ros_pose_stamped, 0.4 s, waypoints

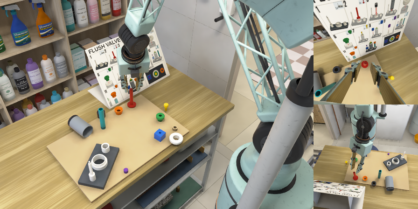R 678 61 148, 32 -19 -93, -50 -86 1, 40. Camera -122 676 946, 53 -52 -67, -68 -74 3
pose: {position: {x: 0.6780, y: 0.0613, z: 0.1479}, orientation: {x: 0.948, y: -0.256, z: 0.181, w: 0.053}}
gripper: {position: 0.0401}

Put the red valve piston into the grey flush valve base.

pose: {position: {x: 0.6937, y: 0.0541, z: 0.1137}, orientation: {x: 0.949, y: -0.254, z: 0.182, w: 0.050}}
gripper: {position: 0.0403}
